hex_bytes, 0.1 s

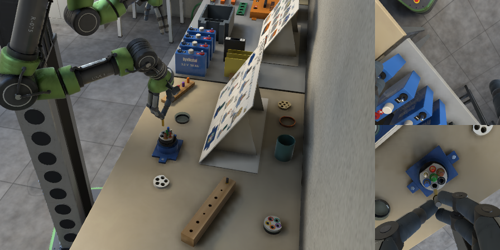R -86 807 1045, -2 100 -9, -70 -8 -71, 0, tips 0 -8 146, 12 8 147, -12 4 145. L -139 760 1595, 0 100 0, -56 0 83, 126, tips 0 75 145, 12 -74 147, -12 -74 147. Base. Camera 1802, 0 64 77, 100 0 0

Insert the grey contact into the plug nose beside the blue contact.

8017FB8507F8808800FFF800800800800800800800800800800800800800800800000800800800800800800800800800800800800
